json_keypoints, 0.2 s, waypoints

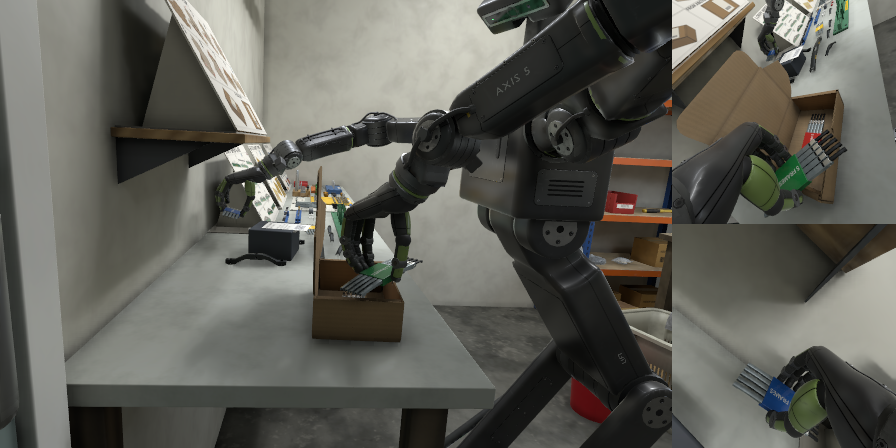R 669 -339 948, 29 3 -96, 95 10 29, 39, tips 15 12 124, 21 66 126, 4 66 125, -12 65 122, -27 62 109. L 351 220 963, 2 -2 -100, -64 77 -3, 38, tips 15 -8 124, 21 -62 126, 5 -61 126, -12 -58 122, -28 -55 109. Base. Camera 463 833 1144, -8 -98 -19, -100 7 5
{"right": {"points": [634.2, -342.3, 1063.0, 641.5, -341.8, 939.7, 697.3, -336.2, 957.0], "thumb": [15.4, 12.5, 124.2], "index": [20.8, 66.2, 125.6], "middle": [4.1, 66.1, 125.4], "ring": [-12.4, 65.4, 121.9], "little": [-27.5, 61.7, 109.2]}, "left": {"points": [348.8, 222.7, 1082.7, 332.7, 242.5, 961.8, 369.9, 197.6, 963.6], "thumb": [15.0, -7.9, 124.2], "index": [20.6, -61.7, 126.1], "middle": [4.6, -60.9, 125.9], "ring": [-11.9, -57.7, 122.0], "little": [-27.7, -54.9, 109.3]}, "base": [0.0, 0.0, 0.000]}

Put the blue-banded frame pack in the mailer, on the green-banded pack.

{"right": {"points": [596.7, -332.6, 1080.3, 613.1, -331.1, 959.4, 654.5, -327.7, 973.0], "thumb": [14.8, 36.5, 120.3], "index": [21.0, 54.4, 122.5], "middle": [4.7, 59.6, 123.4], "ring": [-11.9, 62.0, 120.8], "little": [-27.4, 61.7, 109.2]}, "left": {"points": [348.9, 222.3, 1083.0, 337.5, 236.6, 962.4, 365.2, 203.1, 963.7], "thumb": [15.6, -34.0, 121.2], "index": [20.7, -47.2, 121.1], "middle": [4.8, -51.2, 121.3], "ring": [-12.7, -57.6, 121.8], "little": [-27.6, -54.9, 109.3]}}
